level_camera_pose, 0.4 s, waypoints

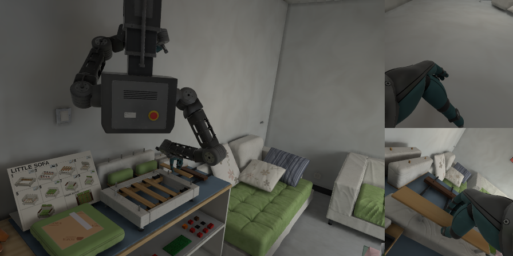R -51 694 1552, 5 100 5, 64 -7 77, 33, tips 15 23 124, 23 71 126, 7 71 125, -10 43 56. L -271 -47 1748, -69 54 48, -40 27 -87, 96, tips 15 12 123, 21 -106 124, 4 -106 125, -13 -107 122. Base. Camera 864, 2 25 97, 100 -9 0
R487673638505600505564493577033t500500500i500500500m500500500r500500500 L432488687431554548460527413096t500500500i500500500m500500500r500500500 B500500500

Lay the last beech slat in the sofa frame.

R483676620508599509562488577017t502521495i499489498m499491497r500499500
